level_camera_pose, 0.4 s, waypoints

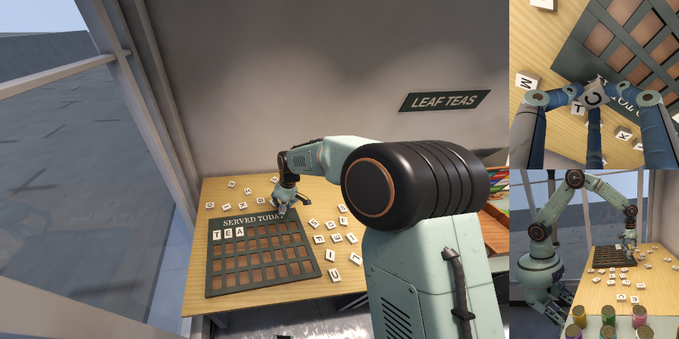R 118 593 427, 0 100 1, -96 0 -29, 31, tips 0 -24 146, 21 12 146, -20 12 146. Base. Camera 671, 0 66 75, 100 0 0
R529648357500600501404500471031t500500500i500500500m500500500 B500500500

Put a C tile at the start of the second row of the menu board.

R499649339497600502411499454016t500507497i490494495m511493495
